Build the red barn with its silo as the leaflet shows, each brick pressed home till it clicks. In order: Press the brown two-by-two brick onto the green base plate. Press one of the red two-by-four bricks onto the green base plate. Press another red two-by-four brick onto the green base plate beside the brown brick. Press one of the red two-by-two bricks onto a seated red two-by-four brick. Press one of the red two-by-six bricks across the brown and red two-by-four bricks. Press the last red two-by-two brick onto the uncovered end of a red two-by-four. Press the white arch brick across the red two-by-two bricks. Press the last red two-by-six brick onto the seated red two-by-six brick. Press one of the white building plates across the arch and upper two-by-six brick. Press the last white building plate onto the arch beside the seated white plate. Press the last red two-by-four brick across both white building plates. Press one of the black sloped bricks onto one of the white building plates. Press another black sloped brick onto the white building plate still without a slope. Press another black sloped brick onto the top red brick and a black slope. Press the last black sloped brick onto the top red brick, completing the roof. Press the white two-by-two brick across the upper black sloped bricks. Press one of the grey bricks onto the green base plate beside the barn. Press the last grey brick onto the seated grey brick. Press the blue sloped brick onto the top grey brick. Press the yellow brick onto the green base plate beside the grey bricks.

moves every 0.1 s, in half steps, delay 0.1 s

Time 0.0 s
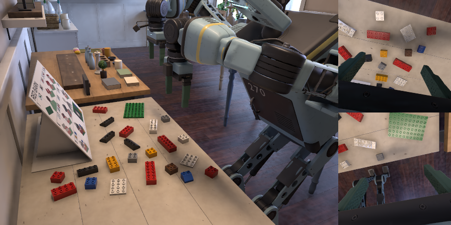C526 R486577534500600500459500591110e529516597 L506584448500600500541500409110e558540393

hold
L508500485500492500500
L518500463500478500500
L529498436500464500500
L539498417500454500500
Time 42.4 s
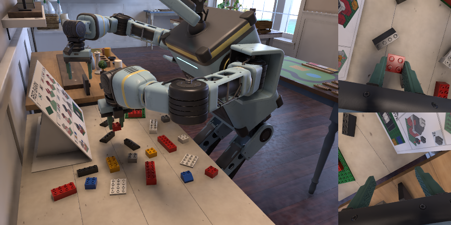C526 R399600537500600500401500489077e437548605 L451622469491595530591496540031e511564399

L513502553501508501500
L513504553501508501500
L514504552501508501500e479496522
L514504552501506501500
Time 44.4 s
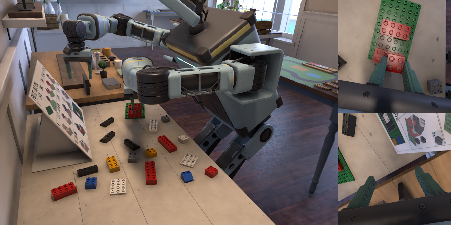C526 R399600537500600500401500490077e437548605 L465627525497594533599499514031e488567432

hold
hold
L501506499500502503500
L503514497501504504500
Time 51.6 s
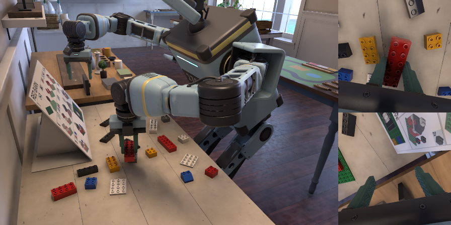C526 R399600537500600500401500490077e437547605 L465626435500600500599500513031e527559388

L429490550
L447490537
L472496517
hold
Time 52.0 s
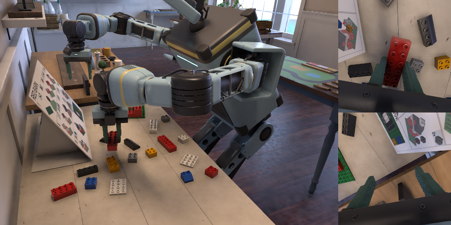C526 R399600537500600500401500489077e437546605 L451624445500600500599500513031e512559398

L500500500
hold
hold
B495497500
B487491500
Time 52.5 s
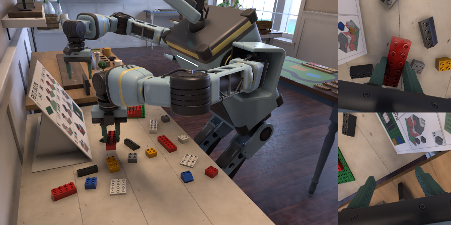C526 R399600537500600500401500489077e437546605 L451624445500600500599500513031e511559399

B477485500
B468479500
B460474501
B455470501
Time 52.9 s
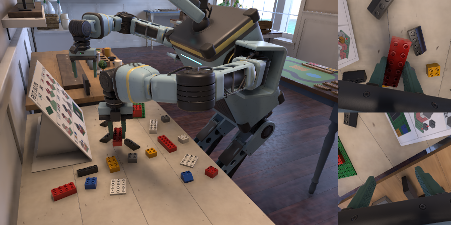C526 R405600546500600501401500490077e443546613 L457624454500600500599500513031e517559408

B451467501
B448465501
B446464501
B448465500
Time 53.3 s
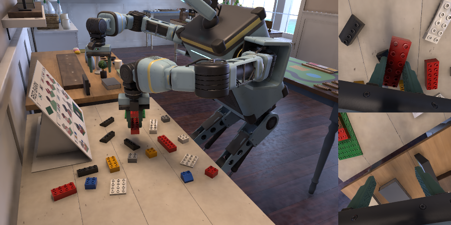C526 R418600567500600500401500489077e455546634 L470624475500600500599500513031e530559429

B451467500
B455470500
B461474501
B468479501
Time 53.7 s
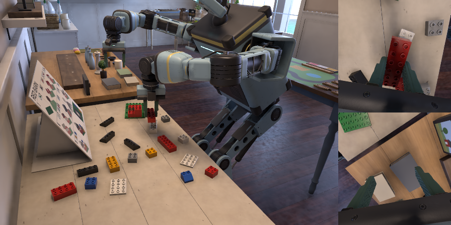C526 R432600589500600500401500489077e469546657 L484624497500600500599500513031e544559451

B476484500
B485491500
hold
R499502496500498500500
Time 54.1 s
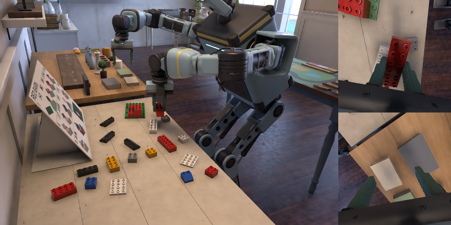C526 R439600601500600500401500489077e476546668 L491624508500600500599500513031e551559462

hold
R499500501500500500500
hold
hold
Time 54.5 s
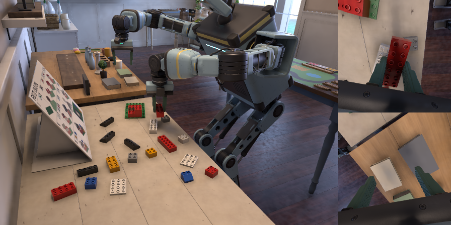C526 R438600600500600500401500488077e476547668 L491624508500600500599500514031e551559462

hold
L496500501
L478498514
L456496532
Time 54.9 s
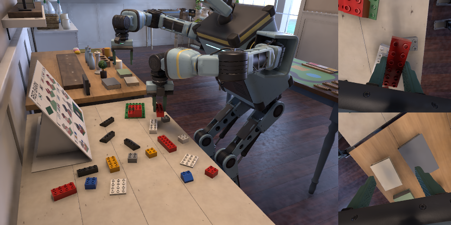C526 R438600600500600500401500488077e476547668 L490624508500600500599500514031e551559462

L434492546
L421492555
L415492560
L415492560
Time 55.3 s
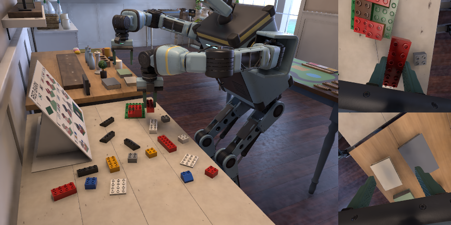C526 R438600600500600500401500488077e476546668 L478622517500600500599500514031e540559474

L415494558
L423500552
L444514537
L466526522
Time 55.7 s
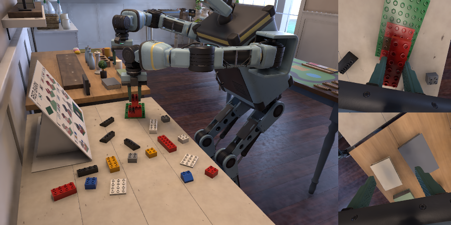C526 R438600600500600500401500488077e476546668 L460621529501600501599499514031e528561495

L485520508
L496506501499500501500
hold
L500500500
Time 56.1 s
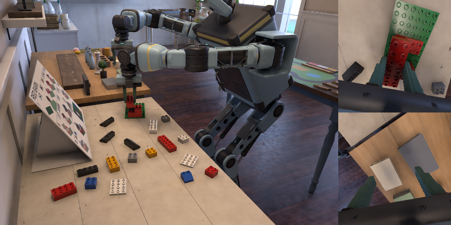C526 R438600600500600500401500488077e476547668 L455625532500600500599500514031e526564502

L500502500
L504506499501502499500
L507512496500504497500
L504520496500504497500
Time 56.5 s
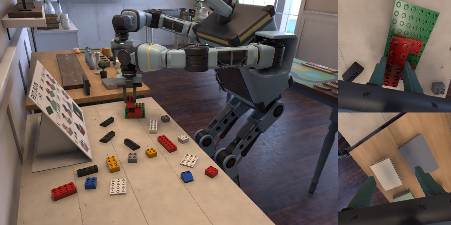C526 R438600600500600500401500488077e476547668 L456626532500600500599500513031e526564501

L503524500
L504520502
L503512500
L503508500
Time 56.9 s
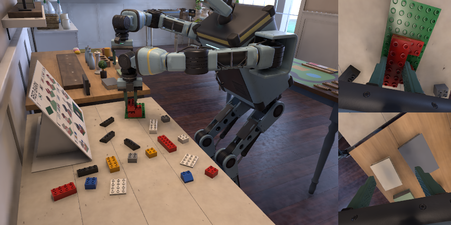C526 R438600600500600500401500488077e476547668 L457630532502600500599498511031e526566501

L500508500
L500512500
L500518500
L501524501
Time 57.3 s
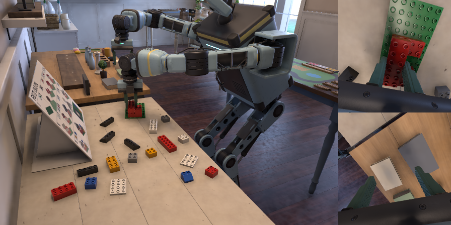C526 R438600600500600500401500488077e476547668 L457632532502600500599498511031e526567501

L501534501
L501540501
hold
L500522500
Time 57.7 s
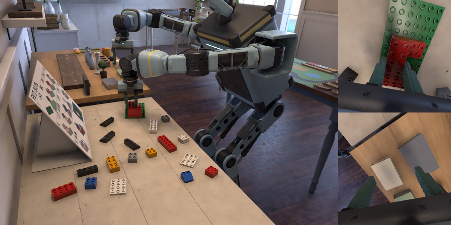C526 R439600600500600500401500488077e476546668 L457633532501600500599499511031e526568501

L500510500
L501506501
hold
hold
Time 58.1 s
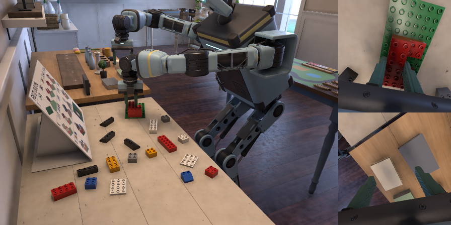C526 R439600600500600500401500488077e476547668 L457633532501600500599499511031e526568501

L500506500501500499515
hold
L500502500
hold
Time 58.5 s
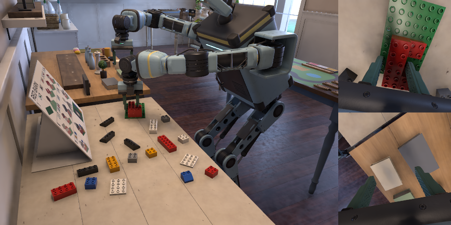C526 R438600600500600500401500488077e476547668 L457634532501600501599499511046e526568501

L501494501
L500472500
L500444497
L508424491500498500500
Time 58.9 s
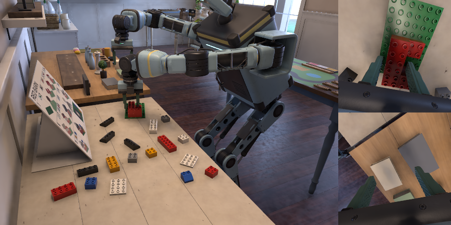C526 R438600600500600500401500488077e476547668 L457631532501600501599498511046e526567501

L515420478500496500500
L532444455500492500500
L549474432499488499509e539474417
L558496418499486499500e547486409
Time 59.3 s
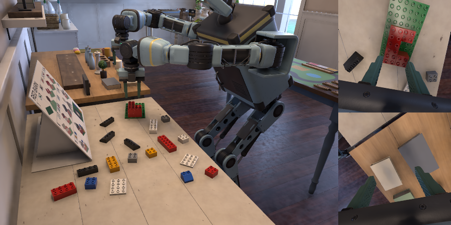C526 R438600600500600500401500488077e476546668 L461616527501600501599499514046e529559493

L561506416500484500500e559490407
L563512414501484499500
L563514411501484499500
L561514413500484500500
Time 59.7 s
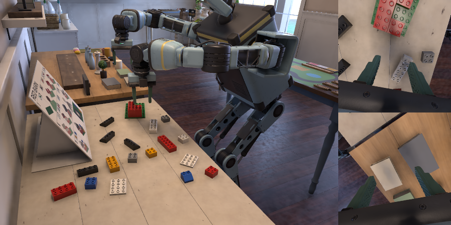C526 R438600600500600500401500488077e476547668 L474616509501600500597499525055e541556473

L563514414500484500500
L564512413499484499500
L564512413499484499500
L563512414500484500500
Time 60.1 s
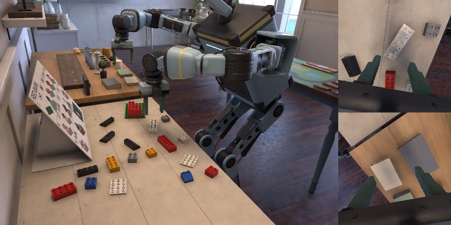C526 R438600600500600500401500488077e476547668 L487619490500600500593500537055e556558458

L561512413500486500500e579500456
L561512413500486500500
L563512414500484500500
L563512414499484499500
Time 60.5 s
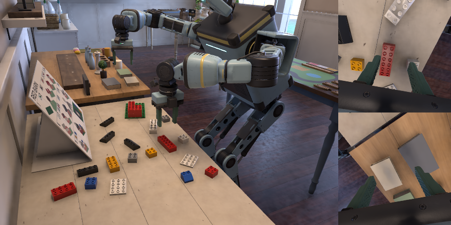C526 R438600600500600500401500488077e476546668 L501622471500600500588500547055e573558448

L561512413499484499500
L563512414500484500500
L563512414500484500500
L561512413500484500500e564502491
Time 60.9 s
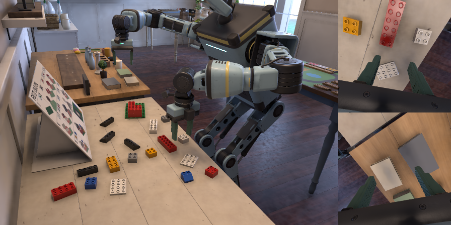C526 R438600600500600500401500488077e476546668 L515624453500600500582500558055e590561443

L561512413500484500500e564500494
L561510413500486500500e555504496
L560510417500486500500e550506498
L548508433499488501500
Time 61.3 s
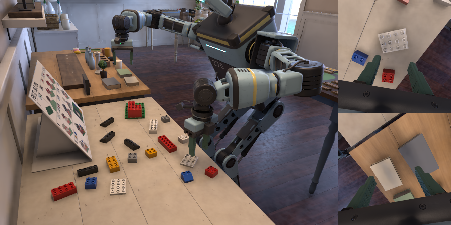C526 R439600600500600500401500488077e476547668 L528627434500600501575500567055e604562441

L537508451497490500500
L520504474
hold
hold
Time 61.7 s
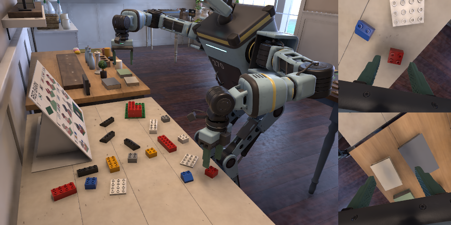C526 R438600600500600500401500488077e476547668 L536628423500600500570500572055e610562442

hold
L501520501
L504538502501498499500
L504544502
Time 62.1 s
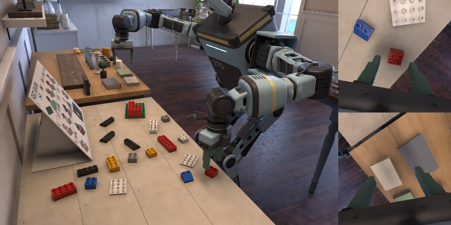C526 R438600600500600500401500488077e476547668 L537631424500600500570500572055e610563442

L501538501
L500528500
L500520500
L500510500
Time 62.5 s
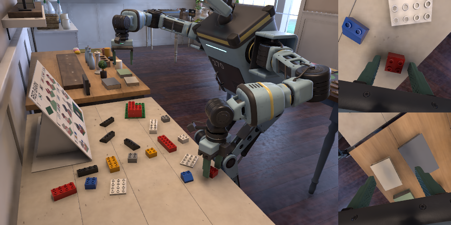C526 R438600600500600500401500488077e476547668 L537638424500600500569500572055e609565441

hold
hold
L500500500500500500460
L500500500500500500460
L500500500500500500460
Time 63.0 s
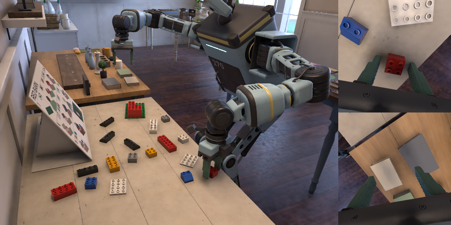C526 R438600600500600500401500488077e476547668 L537639424500600500569500572048e609565442

L500500500500500500460
hold
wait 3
L494474508
L487450522500496500500
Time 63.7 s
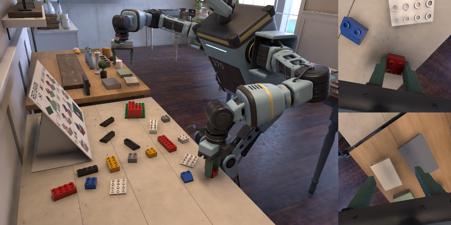C526 R438600600500600500401500488077e476547668 L537639424500600500569500572031e609565442

L470448548500490500500
L455464575500484500500e470484500
L444478590500482500500e455486500
L442488595500480500500e443492503
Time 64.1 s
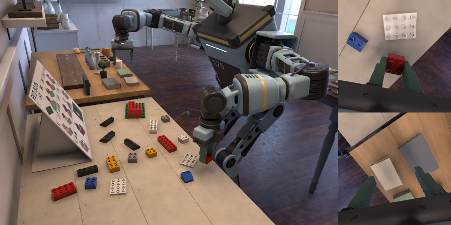C526 R439600600500600500401500488077e476546668 L531630433500600500564500577031e606563441

L444494596501480499500e442496504
L442492597501480501500e434494508
L442492597501480501500e430494512
L441490596501480501500
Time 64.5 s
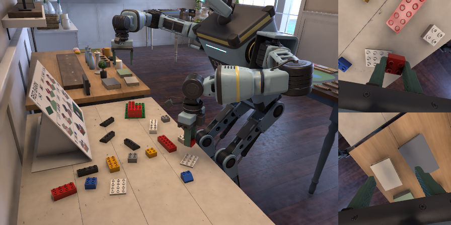C526 R439600600500600500401500488077e476547668 L519628454500600500552500585031e593561442

L444494596501480499500
L442492595500480500500
L441492596500480500500
L441492596501480501500e414492539
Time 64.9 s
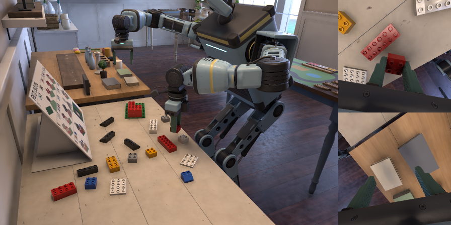C526 R438600600500600500401500488077e476546668 L506626474500600500539500592031e577560447

L441492596501480501500e417488545
L442490595500478500500
L442490597500480500500
L444494596500480500500
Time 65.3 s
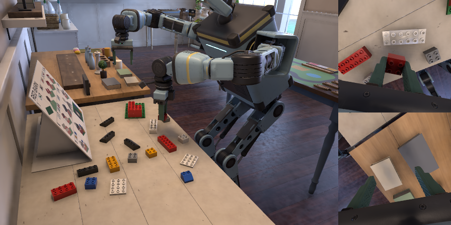C526 R438600600500600500401500488077e476546668 L493624495500600500524500597031e558559456

L441492596501480501500
L442492595501480501500
L442492597500480500500
L444492596499480501500e437492589
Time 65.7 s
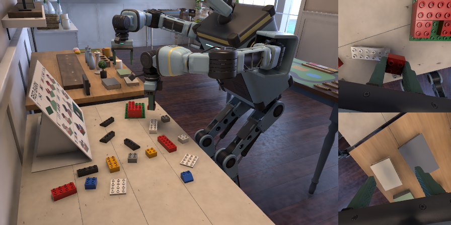C526 R438600600500600500401500488077e476546668 L481622516500600501509499600031e542559471

L442494595499480501500
L444500588500482503500
L461516564501488501500
L477526540501492501500
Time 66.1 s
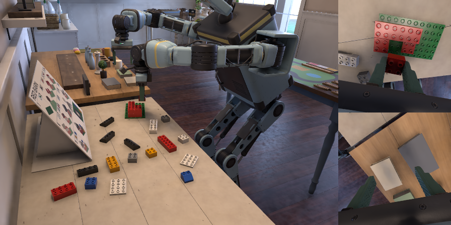C526 R438600600500600500401500488077e476546668 L468621536500600500494500600031e530559491

L491520516
hold
L499500499
hold
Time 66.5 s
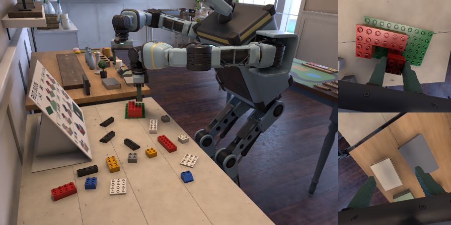C526 R438600600500600500401500488077e476546668 L465625541500600500491500600031e527562497

L500500500
hold
L499506499499496499500
L496512498
L497522500
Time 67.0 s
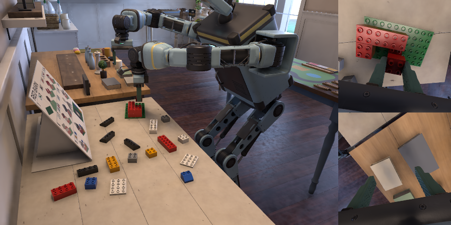C526 R439600600500600500401500488077e476546668 L465625541500600500490500599031e527562497

L497524500500498500500
L497520500
L496514498
L497510500
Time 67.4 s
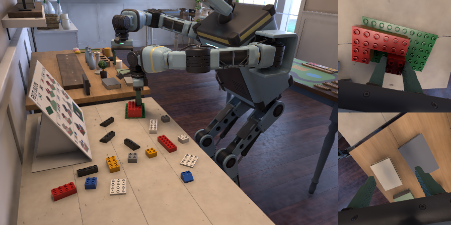C526 R438600600500600500401500488077e476546668 L464630541501600500488500599031e527564498

L499508501
L500512500
L500516500
L500522500
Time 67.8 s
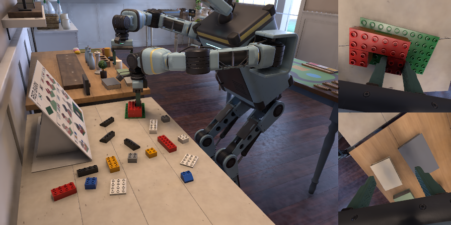C526 R438600600500600500401500488077e476546668 L464632541501600500488500599031e527566499

L500534500
L500534500
hold
L500522500
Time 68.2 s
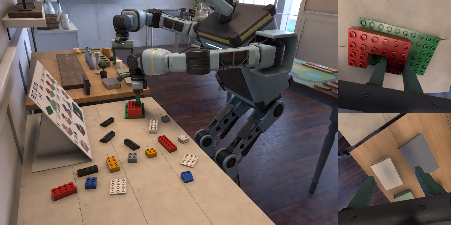C526 R439600600500600500401500488077e476546668 L464633541500600500488500599031e527566499

L500510500
L500506500
hold
hold
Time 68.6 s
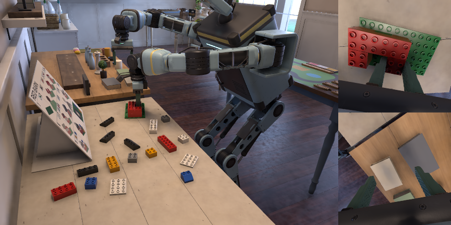C526 R439600600500600500401500488077e476546668 L464633541500600500488500599031e527566499

hold
L500506500500500500515
hold
hold
hold
